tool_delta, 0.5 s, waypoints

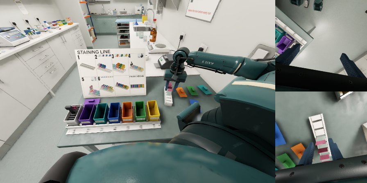R 203 388 418, 0 100 -3, -98 0 18, 38. L -371 186 47, 0 100 0, -82 0 -57, 110. Base. Head -34 45. Camera 468, 0 70 71, 100 0 0

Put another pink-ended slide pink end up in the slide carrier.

R500500500500500500484 B500500501
